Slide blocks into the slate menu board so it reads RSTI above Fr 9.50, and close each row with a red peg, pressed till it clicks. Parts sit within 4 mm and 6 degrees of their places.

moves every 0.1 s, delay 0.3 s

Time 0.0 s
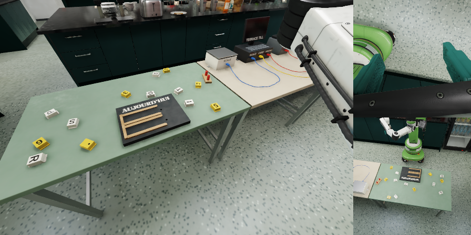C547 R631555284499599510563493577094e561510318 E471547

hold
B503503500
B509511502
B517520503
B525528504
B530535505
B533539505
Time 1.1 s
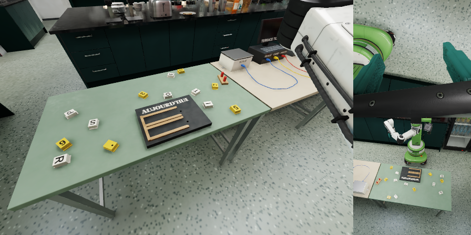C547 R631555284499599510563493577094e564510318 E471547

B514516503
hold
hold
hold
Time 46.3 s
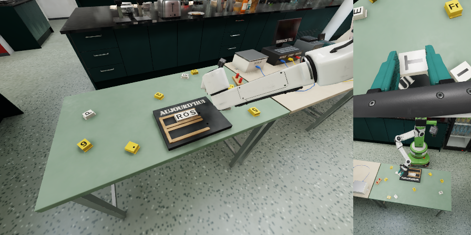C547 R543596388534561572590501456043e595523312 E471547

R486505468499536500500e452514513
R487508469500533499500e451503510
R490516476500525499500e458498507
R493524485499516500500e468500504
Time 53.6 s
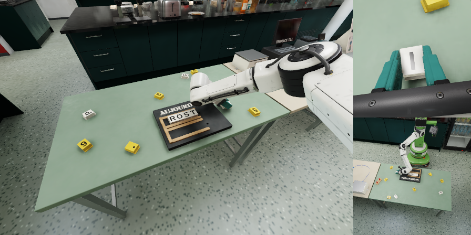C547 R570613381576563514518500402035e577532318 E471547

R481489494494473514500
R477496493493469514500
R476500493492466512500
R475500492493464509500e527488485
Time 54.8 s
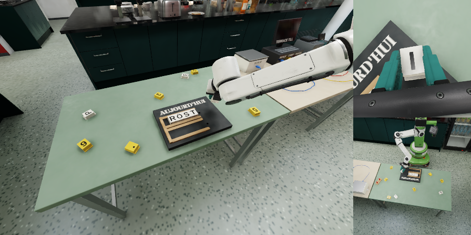C547 R544599374508582557599500486035e608514303 E471547

R484514494512479503500
R490523497508487503500
R496525499504494502500
R499521500
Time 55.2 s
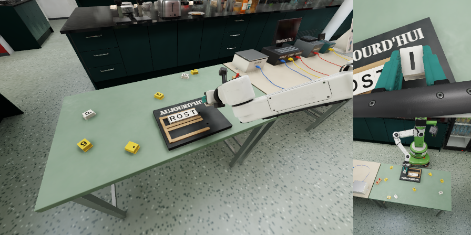C547 R535601370478567570595500531035e618527297 E471547

R500512500
hold
hold
R500505500
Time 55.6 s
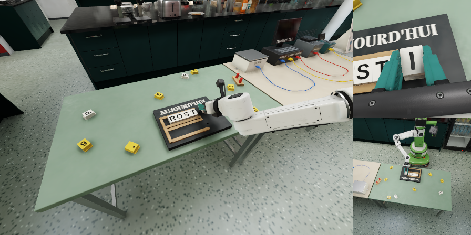C547 R533610370470563572592500538035e620538295 E471547

R499510500
R497511499
R495507498
R491503496
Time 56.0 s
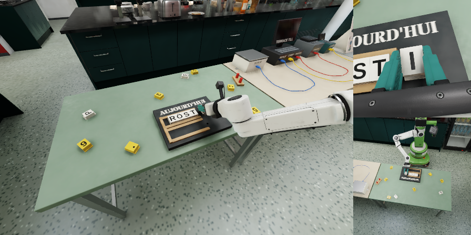C547 R533612370470563572592500538035e620540295 E471547

R487501494
R484501493
R485501494499500500510
R490501496499500500506
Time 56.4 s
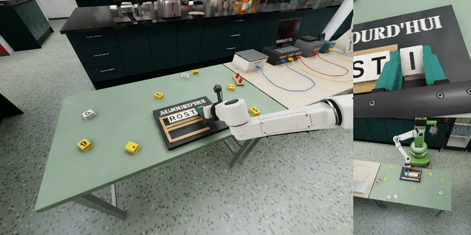C547 R530614368471563572593500538035e618542296 E471547

hold
hold
hold
R500500500
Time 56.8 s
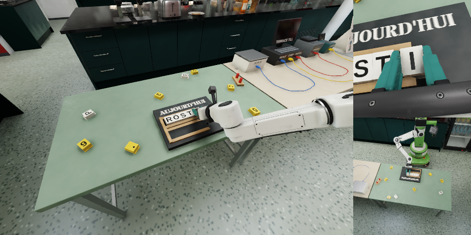C547 R525614367471563572593500538044e615543298 E471547

hold
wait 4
R500488499
R501476500
R506466505501501500500
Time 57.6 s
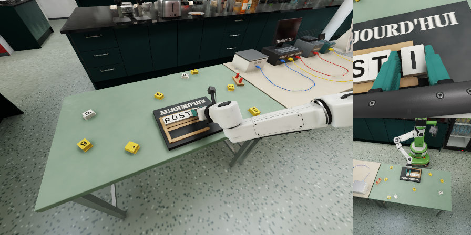C547 R525615367471563571593500538041e615543298 E471547

R512464512501503500511
R524471524500506500500
R535483535500508500500
R542491542501510501500
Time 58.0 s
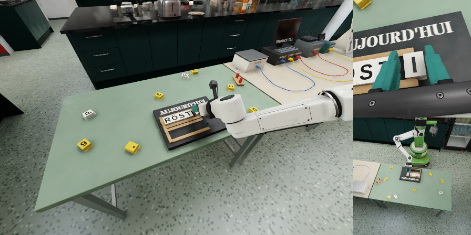C547 R528602369472563573593500536041e617532298 E471547

R545494543502511501500
R545496543502511500500
R545497543501511500500
R545498543501511500500
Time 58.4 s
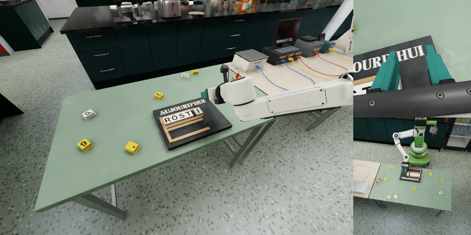C547 R542597383480562576597500525052e619527296 E471547

R546500543501511500500
R545502543501511500500
R545504543502511500500
R544506541502511500500
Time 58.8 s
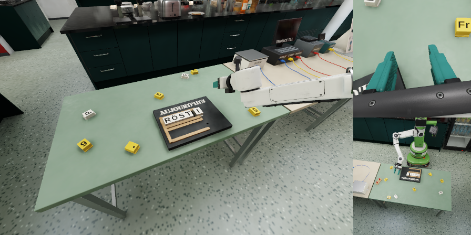C547 R564596404494561579600500507052e617528298 E471547

R541510538501510499500
R531518529501508499500
R519528518501505500500
R509529508
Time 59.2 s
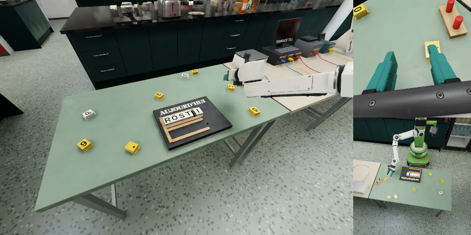C547 R581598420505560580600501493052e611533303 E471547

R503524502
R499514500
hold
hold
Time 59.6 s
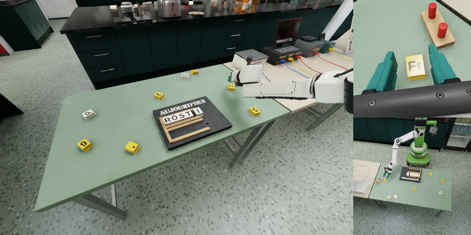C547 R588609427510559580599501487052e606544305 E471547

hold
R500508503
R500516506
R499520505
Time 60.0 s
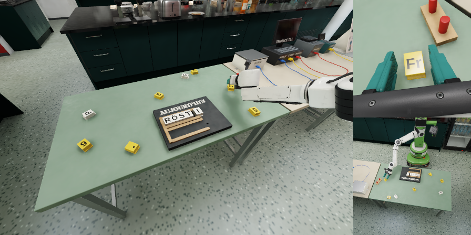C547 R588611427510559580599500487052e606545305 E471547

R500517502
R500510500
hold
hold
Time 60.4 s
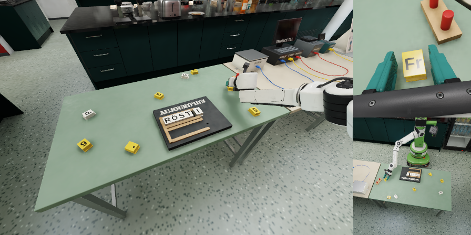C547 R588618429510559580599500487052e602551306 E471547

R500500500500500500474
hold
hold
hold
hold
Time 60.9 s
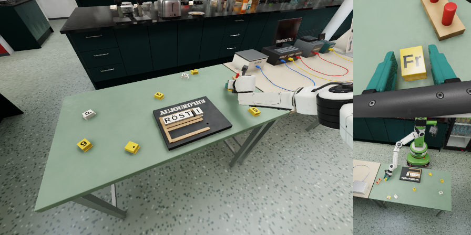C547 R588619429510559580599500487052e601552306 E471547

hold
hold
hold
R500487500
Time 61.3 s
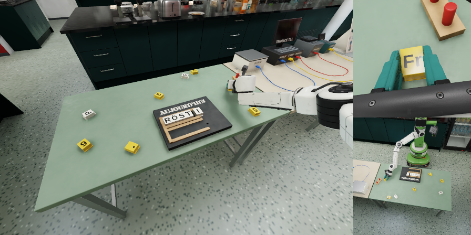C547 R588619429510559580599500487035e601552306 E471547

R500473499
R499458497
R495454491500499500500
R486461477500495500500
R477475462499492500500
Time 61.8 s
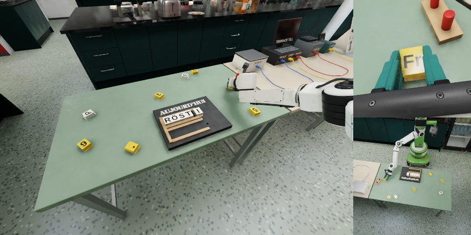C547 R588612429510559580599500487035e605544305 E471547

R469486451500490500500
R465492445500489500500
R464496442500488500500
R463497442500488500500e521491479
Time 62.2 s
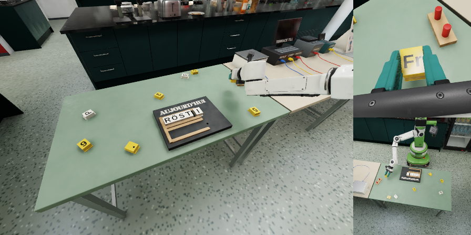C547 R580598417504559581600500495035e617532298 E471547

R463499442500488500500e518494481
R464501442499488500500e516499482
R464504442499489501500e514505484
R463504442500489501500
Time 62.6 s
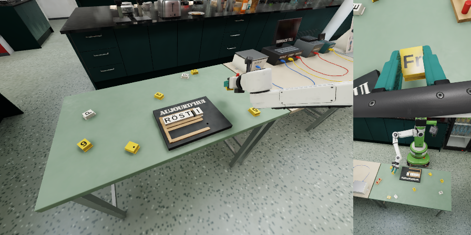C547 R563596389489558580599499514035e626529289 E471547

R464507443500488500500
R466509446500489500500
R474518459500492500500
R483526473500494501500
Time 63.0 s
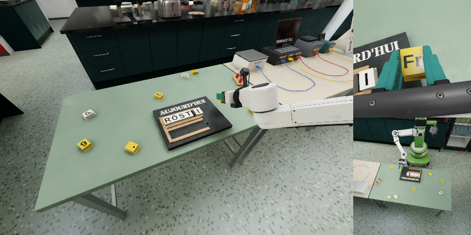C547 R550597368478559578596500527035e631531282 E471547

R491527487
R497523495
R499514499
hold
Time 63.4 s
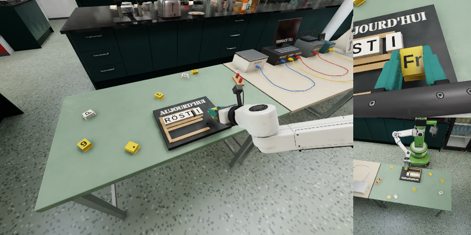C547 R541607352469558575593500538035e632541280 E471547

hold
hold
R499506500
R498512499
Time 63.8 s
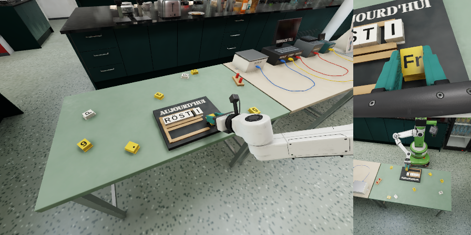C547 R541610352469559575593500538035e632545280 E471547

R494510497
R489504495
R481500492
R476500490
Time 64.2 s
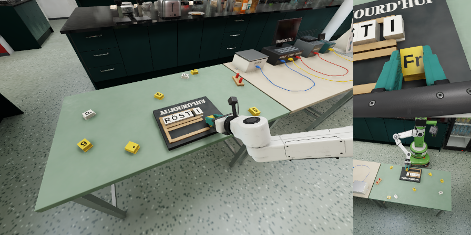C547 R539614352469559575593500538035e631548280 E471547

R475500490
R478500491500500500510
R487500495500500500506
R496500498
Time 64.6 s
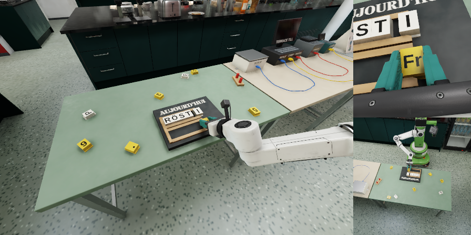C547 R530614348469559575592500538035e626551286 E471547

hold
hold
hold
hold
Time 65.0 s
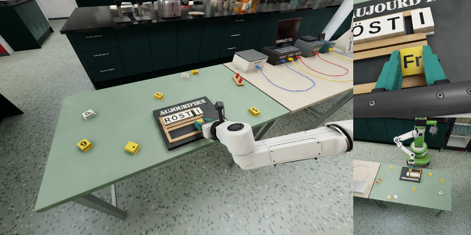C547 R527614347469559575593500538041e623553288 E471547

hold
R500488500
R498474500
R488465498500498500500
R476463496500497499511
R458472493500495499500
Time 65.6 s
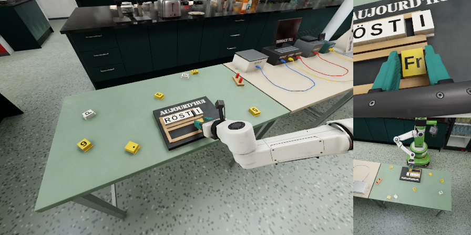C547 R527609347469559575593500538041e624549289 E471547

R443483490499493500500
R435491489499491500500e452505535
R434493488500491500500e450507532
R434495488500491500500e446506529
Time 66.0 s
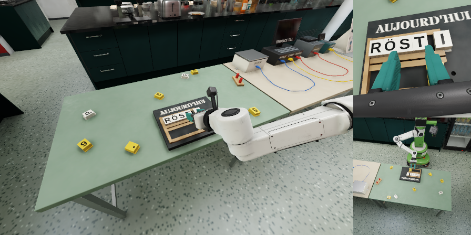C547 R507597343463559571589500546041e613541300 E471547

R434495487500491500500e444502526
R434497487500491500500
R434498487500491500500
R434499486500491500500
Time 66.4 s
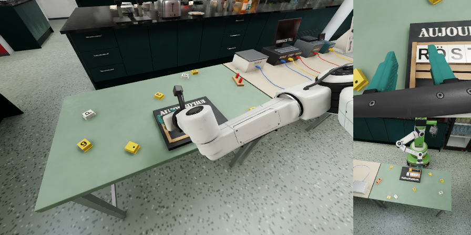C547 R479595338454560566582500558052e590543313 E471547

R434500486500491500500
R434501486500491500500
R435502486500491500500
R435504485499491500500
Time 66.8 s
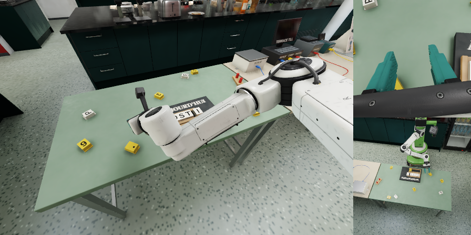C547 R454595333447560560575500567052e566544319 E471547

R435505486500491500500
R436507486500491500500
R439509486500492500500
R451518489500493501500
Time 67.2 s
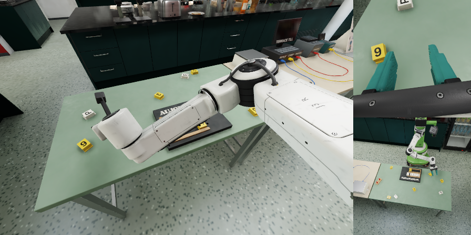C547 R426596327440561552565500576052e541545318 E471547

R467527492500495501500
R484529497500497500500
R494525499
R500515501
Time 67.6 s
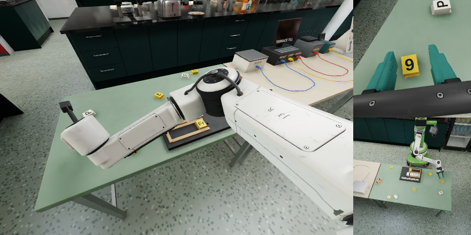C547 R404604322435561546558500582052e524550312 E471547

R501505501
hold
hold
hold
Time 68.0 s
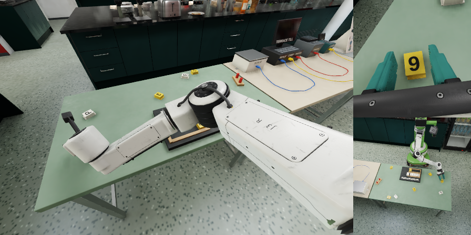C547 R403611322435561545557500582052e522554310 E471547

hold
R497509501
R495517502
R496520501
R499517500
R500511500
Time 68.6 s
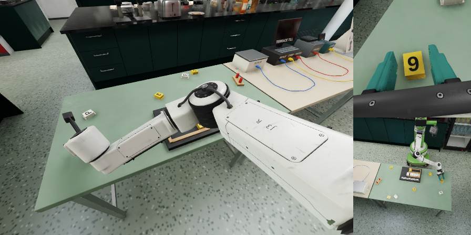C547 R402614322435561545557500582052e521557309 E471547

R500504500
hold
R500499500500500500474
hold
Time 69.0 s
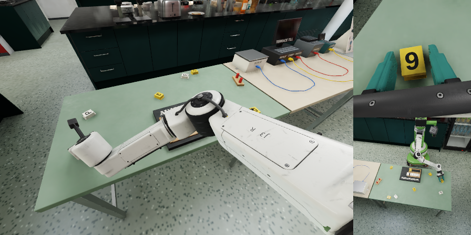C547 R401619323435561545557500582052e520560308 E471547

hold
hold
hold
hold
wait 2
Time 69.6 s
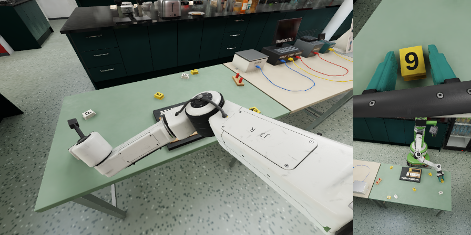C547 R401619323435561545557500582042e520560308 E471547

hold
hold
R500488499
R501475500e502481507
R506462502500501500500e508470512
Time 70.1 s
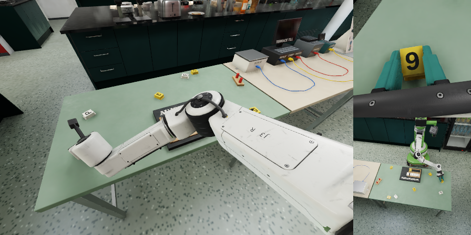C547 R401619323435561545557500582035e520560308 E471547

R514456503500502500500
R530460506500504500500
R545470510500505500500
R556482514500506500500
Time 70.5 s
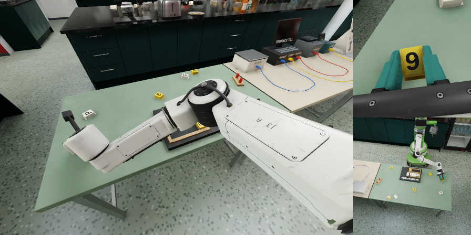C547 R404605323435560546558500582035e523550312 E471547

R561489515500508500500
R563494514500508500500
R564495514500508500500
R564496515499508500500
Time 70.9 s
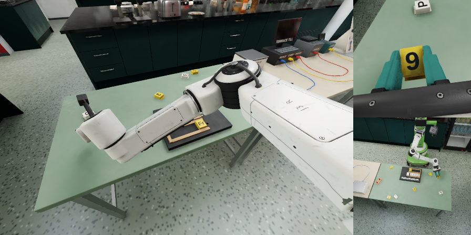C547 R430596329440560553566500575035e543544318 E471547

R564497515499508500500
R564498515500508499500
R565499514500508499500
R565500514500508500500
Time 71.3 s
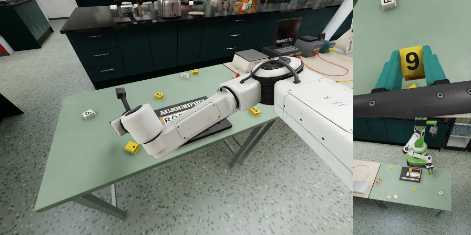C547 R453594334445560558573501568035e567543319 E471547

R565501514500508500500
R564502514500508500500
R564503514500508500500
R564504513500508500500
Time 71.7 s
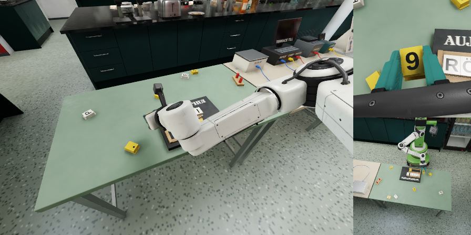C547 R484594341453561564581500558035e591542313 E471547

R564504513500508500500
R563505513500507500500
R563507512500507500500
R562508512500507500500
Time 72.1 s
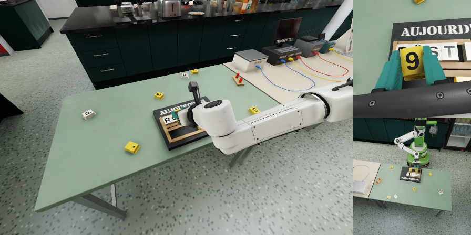C547 R508595346460561569587500550035e613540300 E471547

R557510511500507499500
R542518508500505499500
R525525505500503500500
R511526502
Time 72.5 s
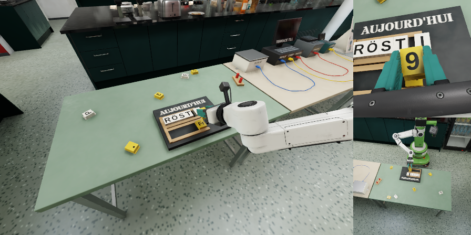C547 R534599351468561573591500541035e630538284 E471547

R504521500500501500500
R501512500
hold
R500500500
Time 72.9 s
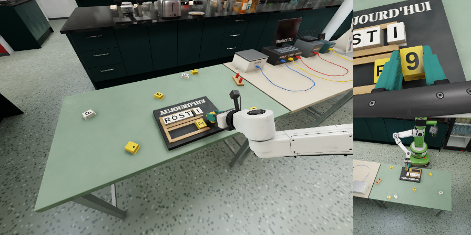C547 R541609352470561573592500538035e632546279 E471547

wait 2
R499505500
R498510499
R495510498
R492506497
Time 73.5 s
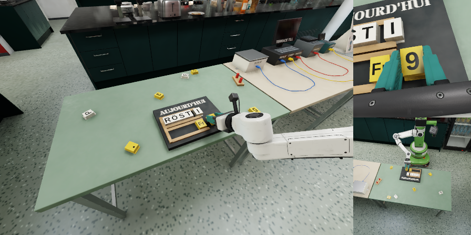C547 R541610352470561574593500538035e632548279 E471547

R489502495
R485500494
R481500492
R479500491
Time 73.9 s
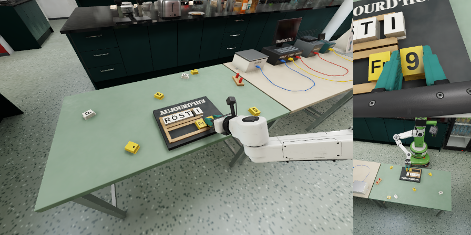C547 R538614351470561574593500538035e630551280 E471547

R480500492
R483500493500500500510
R490500496500500500506
hold
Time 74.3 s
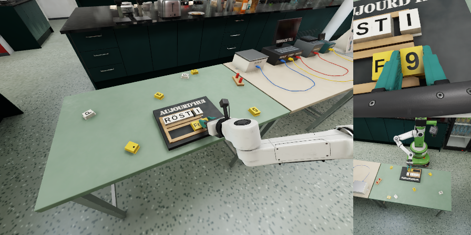C547 R530614348470561574593500538035e625554285 E471547

hold
hold
hold
hold
